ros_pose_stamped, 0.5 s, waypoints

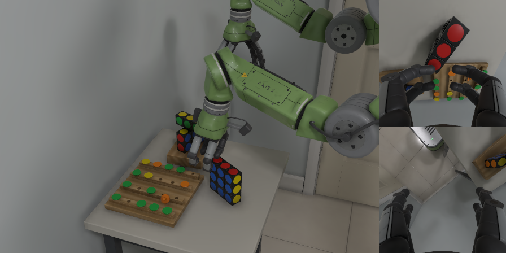R 459 -260 967, 0 0 -100, 65 76 0, 126, tips 18 -74 147, 18 74 147, -18 74 147, -18 -74 147. L 444 91 868, 14 4 -99, 5 100 5, 28, tips 19 23 131, 18 -21 127, -18 -22 130, -18 22 130. Base. Camera 156 949 1518, 31 -80 -52, -94 -35 -2
right_pose: {position: {x: 0.4595, y: -0.2603, z: 0.9668}, orientation: {x: 0.349, y: 0.937, z: 0.001, w: 0.001}}
right_gripper: {position: 0.1261}
right_thumb: {thumb_x: 0.0184, thumb_y: -0.0738, thumb_z: 0.1467}
right_index: {index_x: 0.0184, index_y: 0.0737, index_z: 0.1467}
right_middle: {middle_x: -0.0184, middle_y: 0.0737, middle_z: 0.1467}
right_ring: {ring_x: -0.0184, ring_y: -0.0737, ring_z: 0.1467}
left_pose: {position: {x: 0.4442, y: 0.0906, z: 0.8681}, orientation: {x: 0.028, y: 0.997, z: 0.021, w: 0.071}}
left_gripper: {position: 0.0282}
left_thumb: {thumb_x: 0.0185, thumb_y: 0.0232, thumb_z: 0.1307}
left_index: {index_x: 0.0184, index_y: -0.0210, index_z: 0.1274}
left_middle: {middle_x: -0.0184, middle_y: -0.0225, middle_z: 0.1304}
left_ring: {ring_x: -0.0184, ring_y: 0.0224, ring_z: 0.1301}
base: {forward: 0.0000, left: 0.0000, turn_left: 0.000}

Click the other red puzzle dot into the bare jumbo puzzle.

right_pose: {position: {x: 0.4602, y: -0.2604, z: 0.9664}, orientation: {x: 0.349, y: 0.937, z: 0.000, w: 0.001}}
right_middle: {middle_x: -0.0184, middle_y: 0.0736, middle_z: 0.1467}
left_pose: {position: {x: 0.4426, y: 0.0920, z: 0.8601}, orientation: {x: 0.028, y: 0.997, z: 0.024, w: 0.070}}
left_gripper: {position: 0.0327}
left_thumb: {thumb_x: 0.0185, thumb_y: 0.0235, thumb_z: 0.1307}
left_index: {index_x: 0.0184, index_y: -0.0254, index_z: 0.1333}
left_middle: {middle_x: -0.0184, middle_y: -0.0228, middle_z: 0.1303}
left_ring: {ring_x: -0.0184, ring_y: 0.0221, ring_z: 0.1299}
